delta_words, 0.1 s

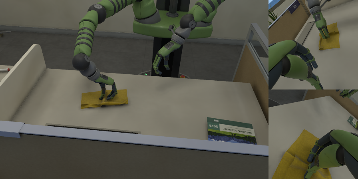R -134 820 940, -5 100 -1, 99 5 15, 22, tips 15 17 146, 23 56 143, 6 51 144. L 158 687 1004, 0 100 0, 81 0 58, 43, tips 15 -12 146, 23 -70 144, 6 -70 144. Camera 836, 1 63 77, 100 -1 0

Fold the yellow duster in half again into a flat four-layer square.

R down 4 away 1 tipaway 0 close 4t500500500i500497500m500495500 L right 0t500500501i500500500m500501500
